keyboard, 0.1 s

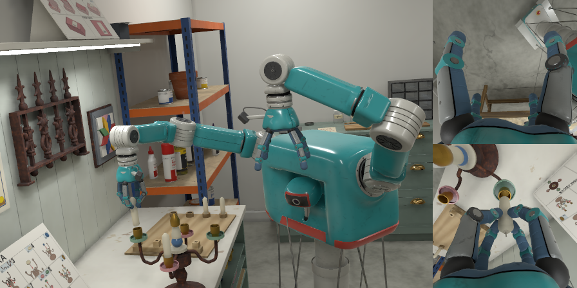R -301 465 1468, 0 100 -1, -96 0 27, 16, tips 0 -14 122, 15 0 123, 0 15 122, -15 0 122. L 133 285 1137, 0 100 0, -52 0 86, 126, tips 0 73 123, 73 0 123, 0 -73 123, -73 0 123. Base. Camera 774, -2 20 98, 100 9 0

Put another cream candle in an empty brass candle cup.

R> f2 s2 l1 x15
